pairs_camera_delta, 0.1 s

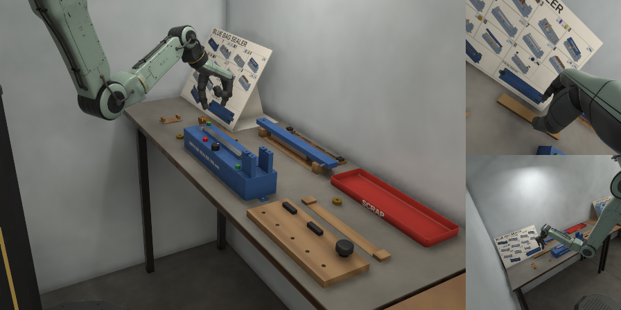R -59 -173 1673, -2 90 43, 86 -20 46, 30, tips 20 21 149, 20 87 150, 8 52 89, -13 48 80. Base. Camera 671, 2 -90 -43

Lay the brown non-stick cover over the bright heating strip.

position x=+0 y=+22 z=+10 rotation rx=+0.2 ry=+0.1 rz=-0.1 grip=-4 thumb thumb_x=+0 thumb_y=+5 thumb_z=+0 index index_x=+0 index_y=-4 index_z=-1 middle middle_x=+0 middle_y=+0 middle_z=+0 ring ring_x=+0 ring_y=+0 ring_z=-1 | base forward=+0 left=+0 turn_left=+0.0
